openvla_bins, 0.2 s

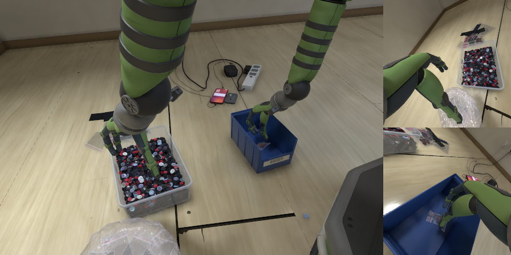R 266 24 1004, 9 81 58, -63 -40 66, 36, tips 15 16 146, 23 66 143, 6 66 144. L -130 77 599, 6 79 62, 78 35 -52, 118, tips 15 27 141, 23 -110 144, 6 -110 144. Camera 738, -6 -78 -62

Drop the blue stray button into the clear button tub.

126 103 108 128 128 128 77 128 128 128 128 128 128 128 128 128 128 128 128 128 128 128 255 128 128 128 128 128 128 128 128 128
